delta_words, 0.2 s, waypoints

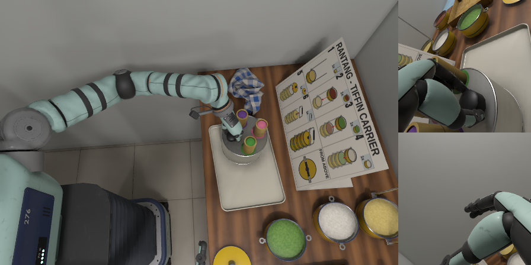R 20 439 -39, 46 -10 88, 88 -5 -47, 81, tips 13 -10 103, 18 89 104, 3 90 105. L 56 781 307, 0 100 1, -72 -1 70, 16, tips 14 -19 105, 12 -58 105, 5 -36 54. Base. Camera 1707, -6 92 38, 100 7 0

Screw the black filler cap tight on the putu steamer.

R right 0 tipaway 0 L right 1 away 1 cw 25 close 15t498490498i501512497m500499499 B500500500
